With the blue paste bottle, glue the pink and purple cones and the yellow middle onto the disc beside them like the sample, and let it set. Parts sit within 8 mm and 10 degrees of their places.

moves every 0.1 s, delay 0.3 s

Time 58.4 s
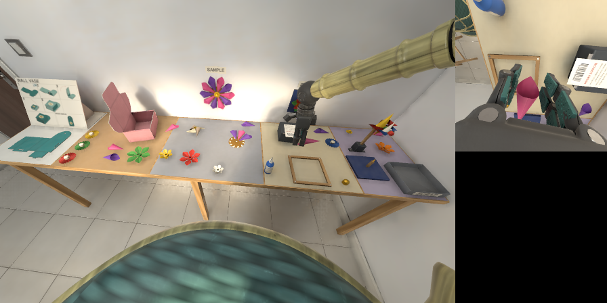C548 R584629385514598490529505595045e619498304

R457502506493467509500e497524520
R457503506493467510500e495524521
R458504506493467510500e493525521
R459507505494467510500e492527521
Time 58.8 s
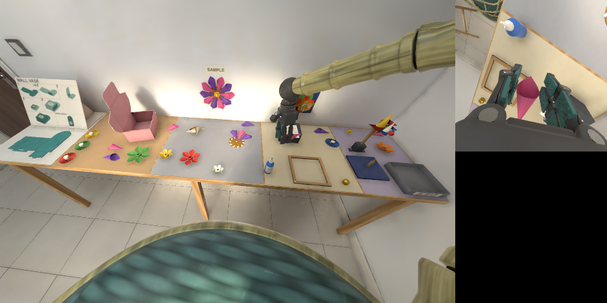C548 R565629387510598483478519596045e617506312

R460508505494467511500e491528521
R462509505494467511500e490528520
R464510505495468512500e491529519
R465512504496468513500e491531519
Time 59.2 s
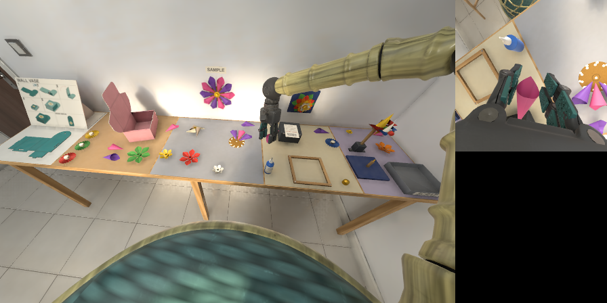C548 R547631390505597477432521571045e614517321

R468514504496468513500e491532518
R471518503496469513500e490533517
R473520502497471512500e491533515
R478522501498476511500
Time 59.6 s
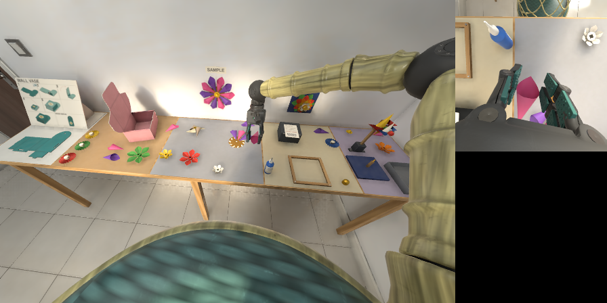C548 R531636392501596470404510528045e609529330

R485522501498482509500
R491519500499489505500
R495513500500496502500
R498506500
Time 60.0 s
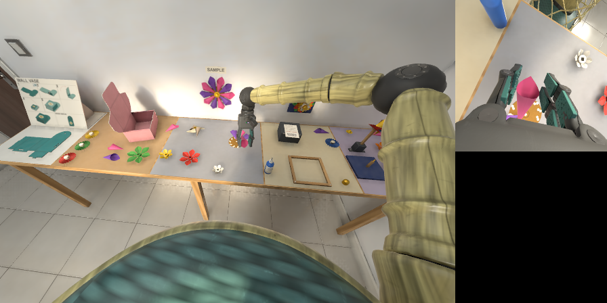C548 R521645393497594465401493488045e605543337

hold
R500500500500500500500
hold
hold
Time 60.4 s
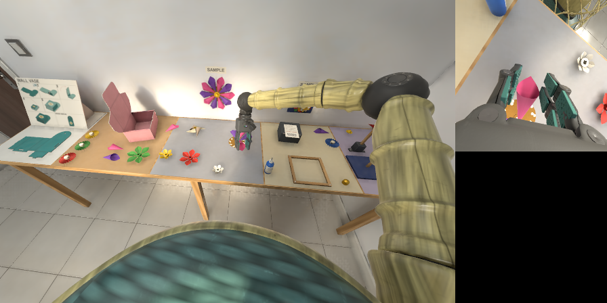C548 R519650393497593465402490482045e603549339

R500504500
R500509499500499500500
R499513499
R499514500
R499514500
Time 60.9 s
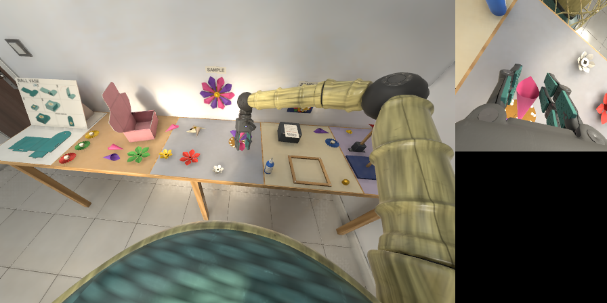C548 R519650393497593464402490482045e603549339

R499513499
R499510499
R499506500
R499504500
